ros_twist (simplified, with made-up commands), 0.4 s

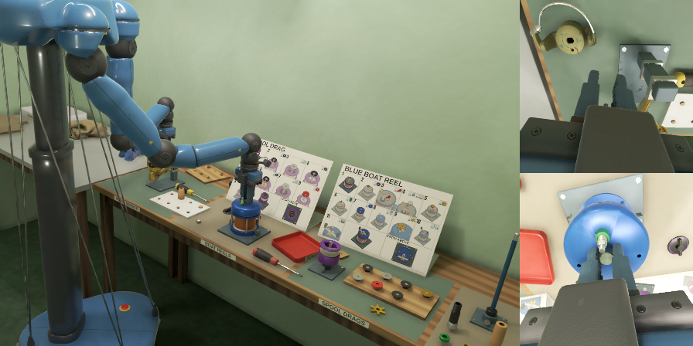R 583 -20 138, 0 0 -100, -76 65 0, 18. L 210 491 130, 0 0 -100, 63 -77 0, 21. Base. Camera 491 -1579 862, 8 93 -36, 100 -5 8

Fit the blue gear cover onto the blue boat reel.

right_twist: {linear: {x: 0.001, y: 0.000, z: -0.007}, angular: {x: 0.00, y: 0.00, z: 0.00}}
right_gripper: {position: 0.033}
left_twist: {linear: {x: 0.000, y: 0.000, z: 0.000}, angular: {x: 0.00, y: 0.00, z: 0.00}}
left_gripper: {position: 0.021}
cmd_vel: {linear: {x: 0.000, y: 0.000}, angular: {z: 0.000}}
